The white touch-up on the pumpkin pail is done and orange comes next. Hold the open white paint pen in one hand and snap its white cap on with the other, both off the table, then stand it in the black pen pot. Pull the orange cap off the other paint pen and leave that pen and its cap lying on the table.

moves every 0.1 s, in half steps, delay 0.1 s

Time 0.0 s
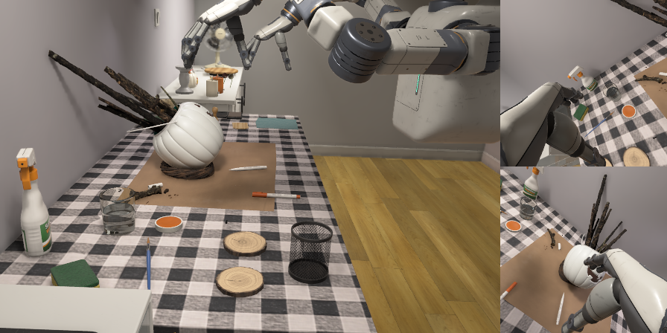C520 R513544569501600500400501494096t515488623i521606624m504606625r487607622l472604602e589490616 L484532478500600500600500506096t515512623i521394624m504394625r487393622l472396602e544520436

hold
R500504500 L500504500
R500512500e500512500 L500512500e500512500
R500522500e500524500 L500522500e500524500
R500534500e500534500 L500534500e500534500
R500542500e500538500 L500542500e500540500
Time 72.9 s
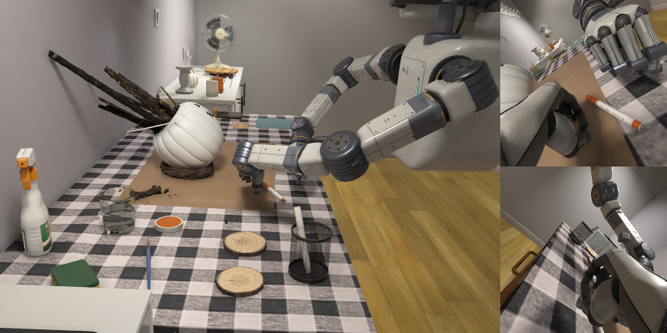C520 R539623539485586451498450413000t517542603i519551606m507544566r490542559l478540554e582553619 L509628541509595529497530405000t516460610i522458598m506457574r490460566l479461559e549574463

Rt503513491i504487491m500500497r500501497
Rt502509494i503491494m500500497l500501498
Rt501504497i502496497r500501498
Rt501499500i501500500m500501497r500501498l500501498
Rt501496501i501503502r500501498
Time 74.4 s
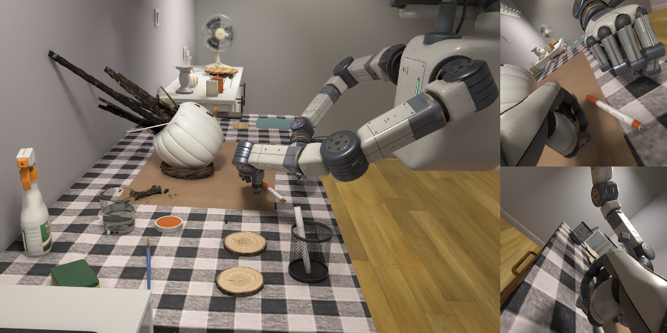C520 R539623539485586451498450413000t518541604i519551606m507544563r490543556l478542551e582553619 L509628541509595529497530405000t516460610i521458598m506457574r490460566l479461559e549574463

Rt500496501i500503501m500501497r500501498l500501498
Ri497504502m500500501r499500500l500500501
Rt500497501m500499504r500499503l501499503
Rt501509495i501491494m500499506r500498505l501498504
Rt503520487i504481486r500499503
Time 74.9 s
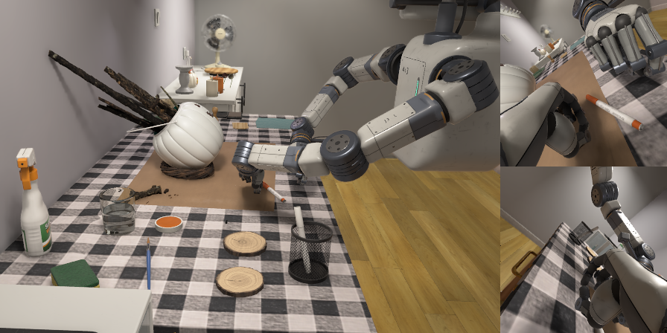C520 R539623539485586451498450413000t518539604i519553606m507544564r490542557l478541552e582553619 L509628541509595529497530405000t516460610i521458598m506457574r490460566l479461559e549574463

Rt504525482i506478481m500500501l500500501
Rt503519487i505483487m500500497r500501497l500501498
Rt503515490i504486490
Rt502510493i503490493
Rt501506496i502494496m500501497r500501498l500501498
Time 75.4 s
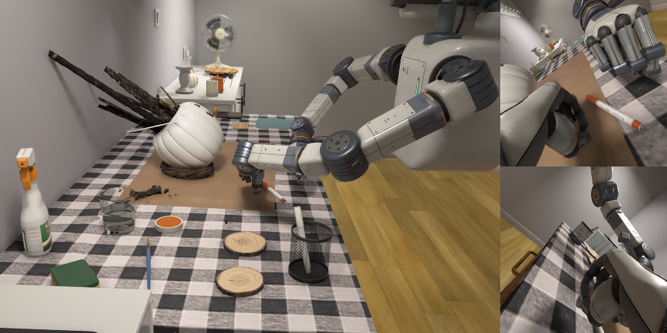C520 R539623539485586451498450413000t518542604i519551606m507544563r490543556l478542551e582553619 L509628541509595529497530405000t516460610i521458598m506457574r490460566l479461559e549574463

Rt500501499i501498499r500501498
Rt500496501i500502501r499501498l500501498
Rt499496501i497503502m500500501r499500501l500499501
Rm500499504r500499503l501498503
Rt500500501m500499505r500499502l501499502 L500498500i498492507
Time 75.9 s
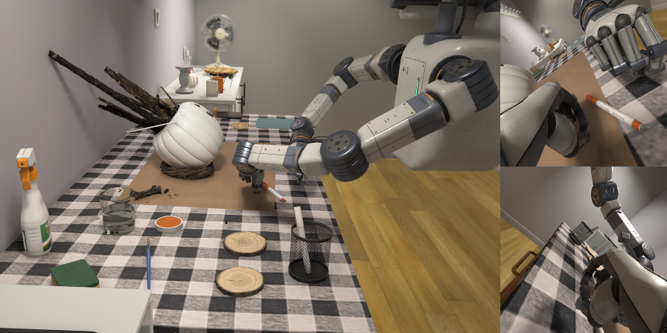C520 R539623539485586451498450413000t518538604i520553607m507545561r490543555l478542550e582553619 L509628541509595529497530405000t516460610i521458598m506457574r490460566l479461559e549574463

R500500500502506499500t500498501i499503500m500499505r500499502l501500501 L497492499496500499500t501501498i497487509
R497500499505512496500t500491503i498510501m500499507r500498506l501498505 L495484497492500501500t501508498i496480510
R493500498509520495500t500487501i498515500m499499508r500499505l501497506 L490474495484498501500t501513498i496476509
R491498499510526493500m499500506r500499504l501498507 L484464488477498501500t501511497
R491498497510530493500m500500504r500500502l500500504 L482464485473498500500
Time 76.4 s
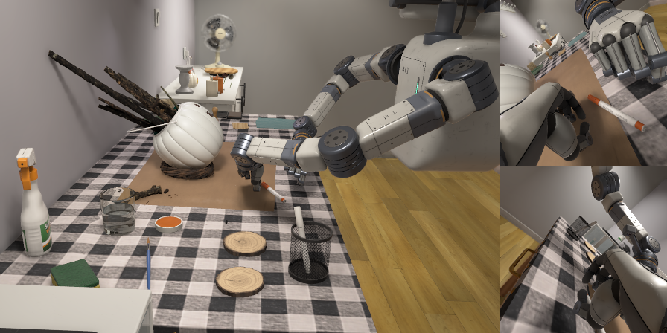C520 R538623539482589458484456412013t517527606i518567608m506543572r490541562l479539557e584551620 L507623539509598519498519402010t517471608i518435608m506456574r490460566l479461559e546569462

R491500497512532492500i500502500r500500502 L485468486473498500500t500503499
R491502497514532491500m500500501r500500502 L490478488481498500500t500501499
R488498495512534492500t500501500i500499500r500500502 L493488492489500499500
R487498494511532494500r500500502 L497496497496500499500
R489500497513532494500
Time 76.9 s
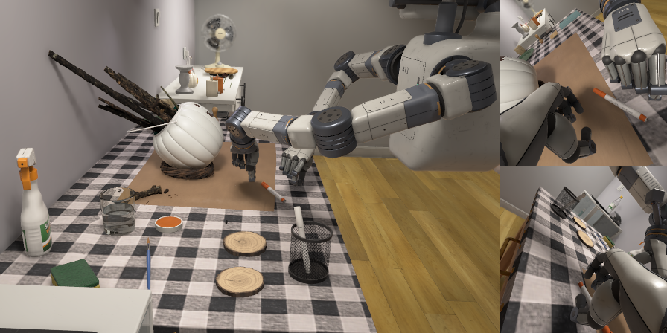C520 R535623538479594473457467416016t518525606i518569608m506543574r490541564l478539559e581547620 L504617535509600504499504400014t517474606i518433608m506456574r490460566l479461559e543562464

R489500497514534491500r500499501e472494492
R489502497515534489500e471504488
R489502497514534491500e468508485
R487500498514534491500e463508482
R487500498514532491500
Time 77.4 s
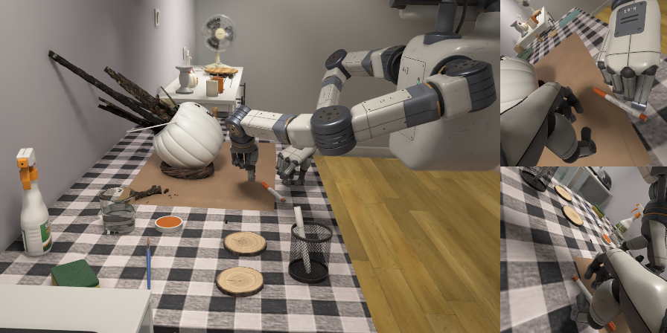C520 R532623538482598494428483433014t518526606i518568608m506543574r490540566l479539559e572548616 L504617536509600504499504400014t517474606i518433608m506456574r490460566l479461559e543562464

R488500495514532491500
R486500496513532494500
R487502498513530494500
R491502499511524494500
R496500499507514496500
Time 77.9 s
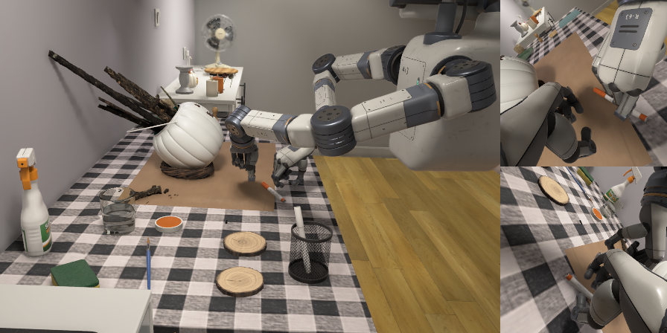C520 R529623538489599508412495453014t518526606i518568608m506543574r490540566l479539559e561551609 L504617536509600504499504400014t517474606i518433608m506456574r490460566l479461559e543562464

R498500501504508499500
hold
R500500500
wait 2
Lt500502504i499496505m500500503r500500501
Lt501511513i498486514m499497519r500503510l500500502
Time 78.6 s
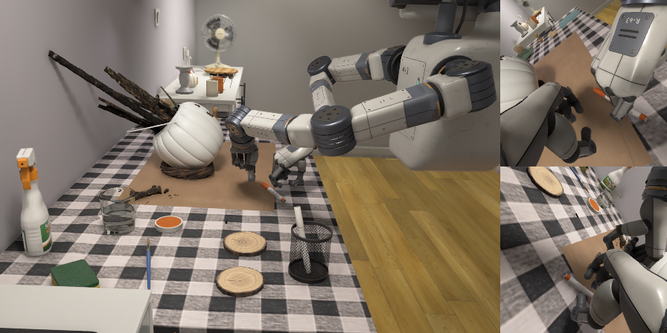C520 R529623538491599511410497457014t518526606i518568608m506543574r490540566l479539559e559552607 L504617536509600504499504400016t517475608i517431611m506457576r490460566l479461559e543562464

Lt501525518i500472517m498476542r499495534l501500523
Lt499531513i501468510m498453545r497463553l497480545
Lt498527505i504480503m499441531r498438545l491447544
Lt497515499i504490499m500463512r499443523l492436521
Lt498507498i503496499m500478501r500468504l496453499
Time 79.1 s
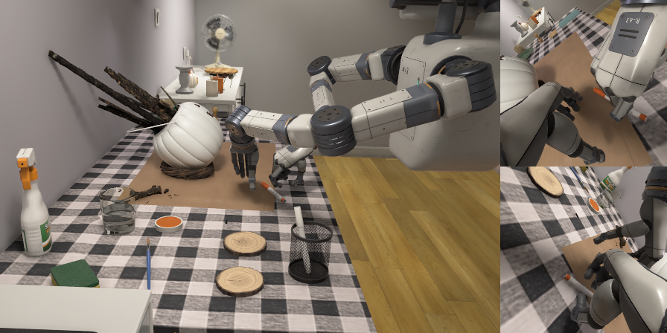C520 R529623538491599511410497457014t518526606i518568608m506543574r490540566l479539559e559552607 L504617536509600504499504400096t516510624i520396625m504400626r488404623l471408608e543562464

Lt499503499r500485498l501482494
Lr500492498l500493496
Lt500501500
Ll500498499
Ll500499500
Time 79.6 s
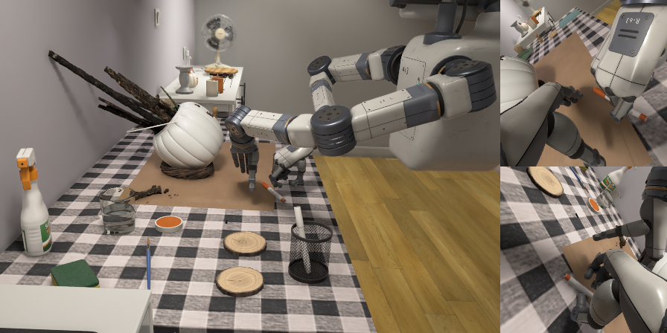C520 R529623538491599511410497457014t518526606i518568608m506543574r490540566l479539559e559552607 L504617536509600504499504400096t515513623i521394624m504394625r488393621l472396602e543562464

hold
R495506497
R490514495
R487522494
R485526492
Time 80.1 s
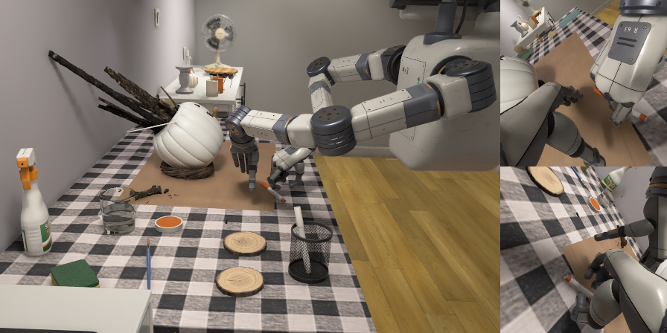C520 R527626537491599512410497457014t518526606i518568608m506543574r490540566l479539559e558553606 L504617536509600504499504400096t515512623i521394624m504394625r488393621l472396602e543562464

R487526494
R494524496
R497522499e496508495
R500520500e494502496
R500516500
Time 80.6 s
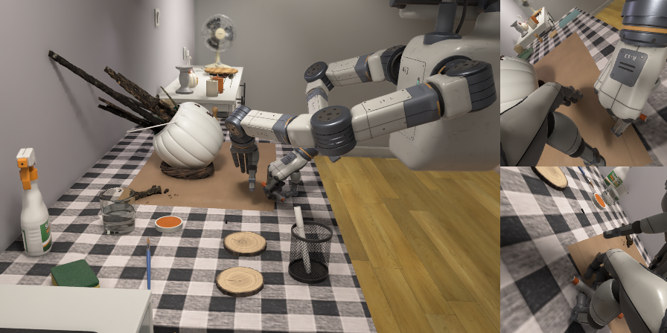C520 R525633536491599511410497457014t517526606i518568607m506543574r490540566l479539559e556556603 L504617536509600504499504400096t515512623i521394624m504394625r488393621l472396602e543562464

R500512500
R501512502
Rt500500501i499500501
hold
Rt500502501i500498500m500500499
R501510502t501505500i501496499m500500497r500500497l500500498
R501504502t501505499i501495498l501500497
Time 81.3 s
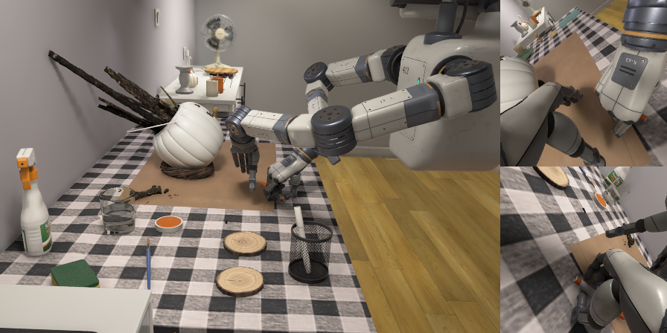C520 R525633536491599511410496457013t517527605i517566607m506543573r490540565l479539559e556556603 L504617536509600504499504400096t515512623i521394624m504394625r488393621l472396602e543562464

R501494504t501505500i501495499m500500497r500500497
R501492502500500500500t501504500m500500497r500500497l501501497
R500494500t500503500i500497500m500500497r500500497
Rt500498501i500500502m500500502r500500502l500500502
Rt500501501i500498502m500500505r500500505l500499504
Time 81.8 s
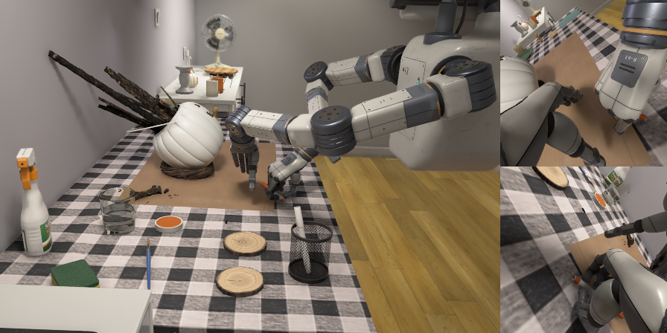C520 R525632536491599511410497457005t518532605i518561607m506543570r490540562l479540556e556556604 L504617536509600504499504400096t515512623i521394624m504394625r488393621l472396602e543562464

Rt500502502i500497502
Rt500503501i500496501
Rt500504500i500495500l500500501
Ri501495500
Rt500499499i500499499
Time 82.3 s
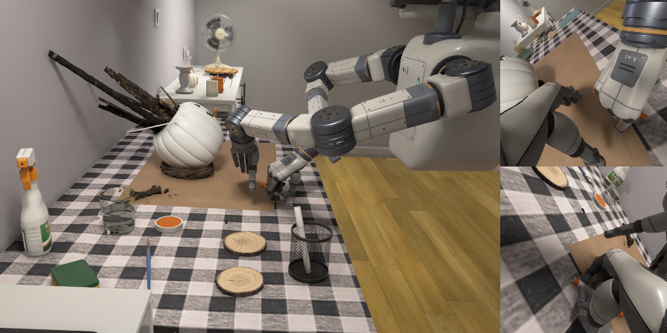C520 R525632536491599511410497457000t518535607i519557609m506543574r490540566l479539560e556556604 L504617536509600504499504400096t515512623i521394624m504394625r488393621l472396602e543562464

Rt500501498i500497497m500500499r500500499l500500499
Rt501504497i501495496m500500497r500500497l501500497
Rt501506497
Ri501494498m500500497r500500497
Rm500500497r500500497l501500497
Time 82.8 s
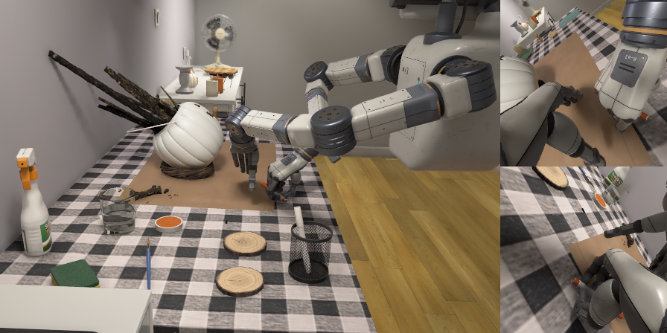C520 R525632536491599511410497457001t518534606i519557608m506543570r490540563l479539557e556556604 L504617536509600504499504400096t515512623i521394624m504394625r488393621l472396602e543562464

Rt500506498m500500497
Ri501494497m500500497r500500497
Rt500507497i501493496m500500497r500500497l500500498 Lt500497501i500505501m500504500r500504500l500502501
R500496500t501511495i502490494m500500497 Lt500488501i500517501m500512500r500513500l500509505
R500492500m500500497r500501498l500501498 Lm500512500r500513500l500508504
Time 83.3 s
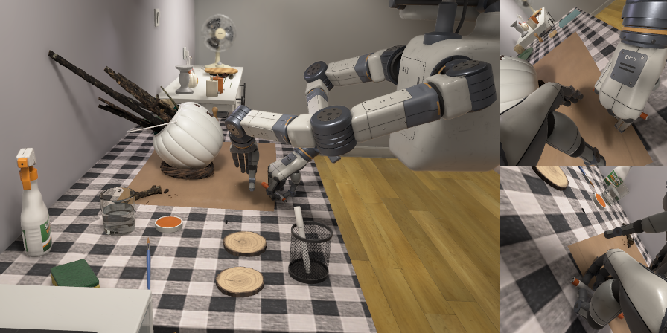C520 R525632536491599511410497457000t518535606i518557608m506543566r490540559l479539553e556556604 L504617536509600504499504400087t515505625i520405625m504401625r488401621l472400605e543562464

R500484500500496500500t501512494i502489493m500501498r500501498 Lt500487500i500514500m500512500r500513500l500507503
R501480502500492500500m500501498 Lt500489500i501513500m500512500r500513500l501511503
R503482503500486500500 Lt500487500i500514500m500512500r500513500l500513502
R507490502500478500500m500501499r499501499l500501499 Lt500486500i500513500m500512500r500512500l500512501
R507494502500470500500 Lt500488500i500507500m500512500r500512500
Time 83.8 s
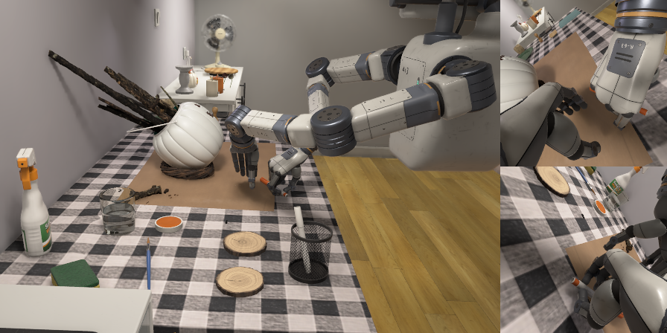C520 R526628536489599510417497445001t517535606i518557608m506545563r490541557l479541552e559552607 L504617536509600504499504400049t515486624i521425625m504419625r488421621l473420610e543562464

R508498504500466500500 Lt500490500i500504500m500512500r500510500l500508499
R508498506500464500500r500502499l500501499 Lt500492500i500503500m500505500r500505500l500503499
R510500505500464500500 Lt500498500m500504500r500503500l500503500
R509500503500466500500e508474512 Lt500497500m500502500l500502500
R508500504499466498500e504476507 Lt500497499i500501500
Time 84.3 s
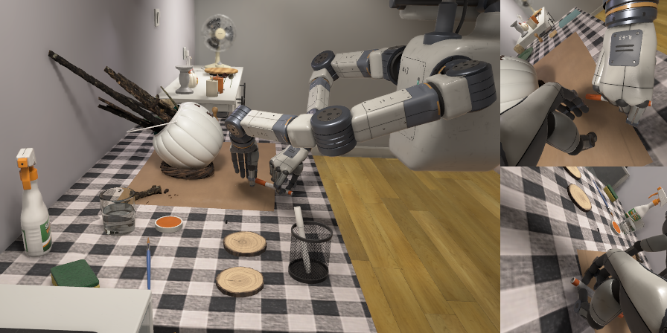C520 R528627537487599506437496423001t517535606i518557608m506545563r490543556l478542551e563546611 L504617536509600504499504400035t515479624i521429625m504428625r488428621l473425609e543562464

R508500504499464498500 L501500502t500498500
R509500503500464500500e504482505 L502500506t500495499i500502500m500502500
R509498503500464500500e501482502 L502500506t500501500i500500501m501500500
R509498503500464500500e490472495 L502500506m500499500
R509498503500464500500e477462486 L502500506i500499500m500499500
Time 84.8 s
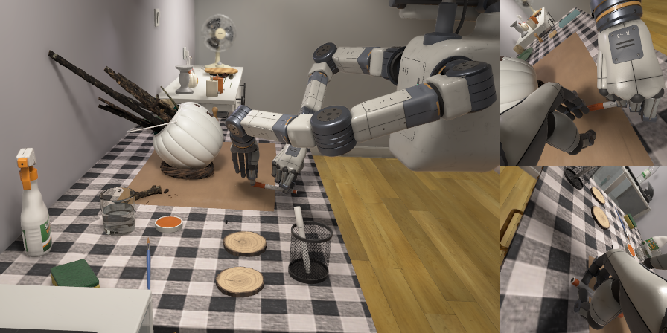C520 R531627538486599500469496405001t517535606i519557608m506545563r490543556l478542551e563540612 L505617537509600504499504400032t515476624i521429626m504429625r488429621l473427609e543562465

R509500503502464499500e469454476 L502500506e499498504
R508500504502472499500e477466480 L502502506e499500503
R504500505500480500500 L501500504
R503500503500484500500e497496497 Le500500500
R504500501499484498500e503502503 L503500501
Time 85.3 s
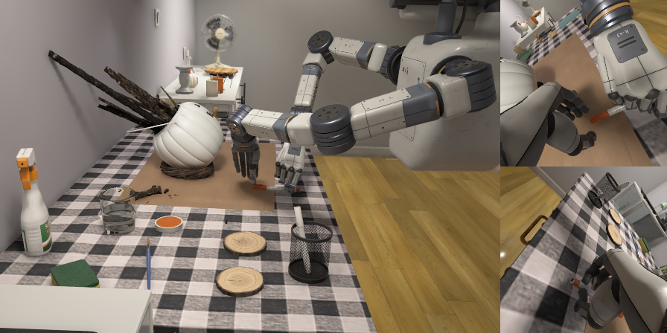C520 R532627539486599498490497401001t517535606i519557608m506545563r490543556l478542551e558533608 L505617538509600504499504400032t515477624i521429625m504429625r488429621l473427609e543561466

R506500498499484498500
R504498499500486500500 L501500502
R503498501500490500500 L501500502
R503500501
hold
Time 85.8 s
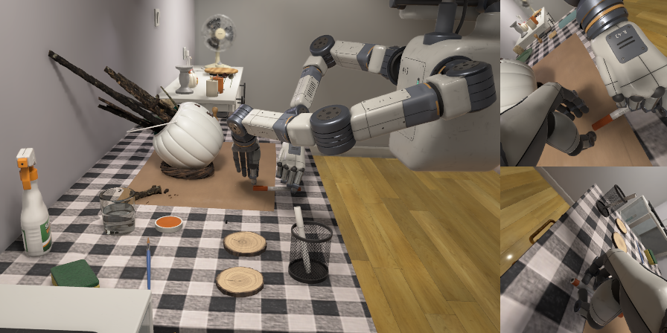C520 R533627539486599497499497400001t517535606i519557608m506545563r490543556l478542551e560536610 L505617538509600504499504400032t515477624i521429625m504429625r488429621l473427609e543562466

hold
hold
L506506498502498499500t500499500i500502500m500502500r500502500l500502500
L514512498505496496500t500498500i500501500m500501500r500503500l500503500
L522518495507494496500t501492499i500504499m500502499
L524522496507494496500t500499500i500501500m500501500
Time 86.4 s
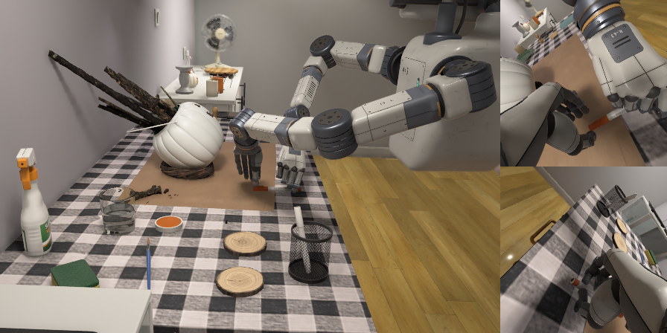C520 R533627539486599497499497400001t517535606i519557608m506545563r490543556l478542551e560536610 L508620538510599507502507400029t515475624i521431625m504431625r488431621l473429609e544564462

L523524499t501492498i500505499m500503499
L517522501t500500501i500499500m500500501
L513516502t500492499i500503500m500502500
L508512499t499501500i500500501m500500501
Lt499504501i500500501
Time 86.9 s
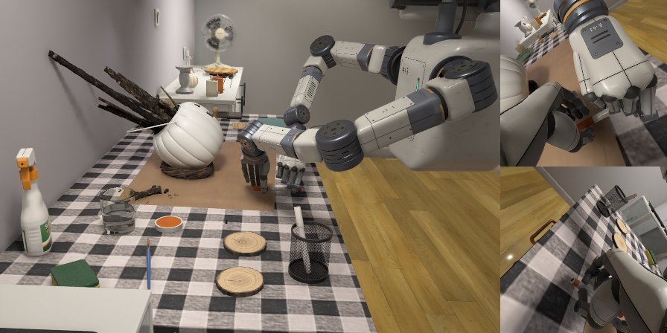C520 R533627539486599497499497400001t517535606i519557608m506545563r490543556l478542551e560536610 L513625538512599509503508400020t515468623i521434625m504433625r488432621l473430609e546568460

hold
hold
L500502500t500496501i500506500m500506500r500504500l500505500
L501504502t500495500
Lt500494500i500506500m500506500r500504500l500505500
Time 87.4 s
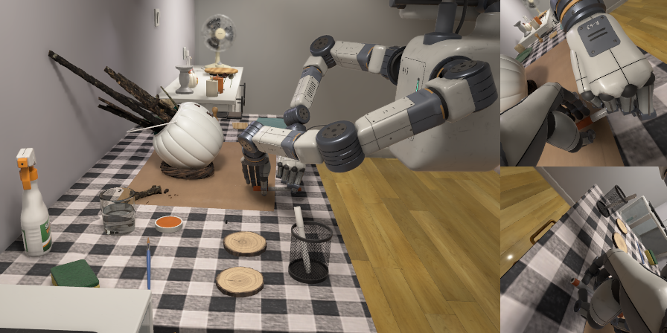C520 R533627539486599497499497400001t517535606i519557608m506545563r490543556l478542551e560536610 L513626538512599509503508400017t515470625i521438626m504437626r488435621l472434609e546569460

Lt500494500i500506500m500506500r500504500l500505500
Lt500495500i500506500m500506500r500504500l500505500
Lt500495500i500506500m500506500r500504500l500505500
Lt500499499i500501499m500506499r500505500l500505500
Lt501487496i500507497m500503498r500510500l500508500
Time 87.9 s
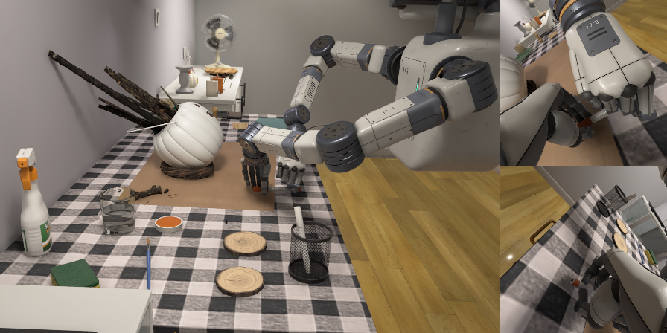C520 R533627539486599497499497400001t517535606i519557608m506545563r490543556l478542551e560536610 L513626538512599509503508400009t515467625i521443626m504443626r488440621l472440609e546569460

Rt503514493i503486491l500500501 Lt503475490i499513495m500505497
Rt504522486i505479484m500500501r500500501 Lt505460480i499521491m501508495
Rt505527481i506475479 Lt508451469i498527486m501512493r501508496
Rt505528480 Lm501513493r501510496
Rt504527481m500500499r500500499e506508504 Lt506466476i502526486l500501500e500498500
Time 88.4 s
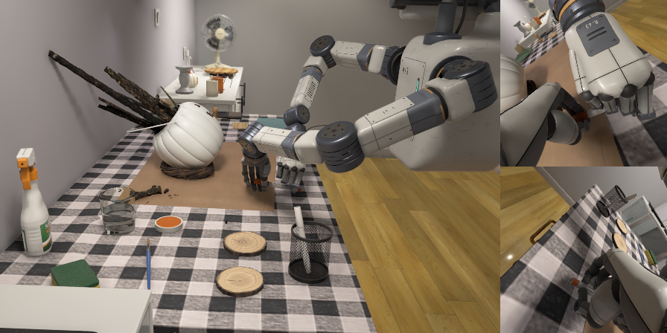C520 R533627539486599497499497400000t519537606i519556608m506545564r490543557l478542552e560536610 L513626538512599509503508400000t516450619i520445625m505450622r488451620l472447609e546569460

Ri506475479l500500499 L499500498t504474484i499524489m500505498r500501500
R503500501 L497500499t503480489i498521491m500502500r500499501l500501500
R504500501e508506506 L496500499i499522490l500501500e501500502
R506500500e511510507 L492500501t503477487m500504499r500501500e498498507
R509500501e511508507 L489500499t504473482i496525488m500505497r500502499e499496504
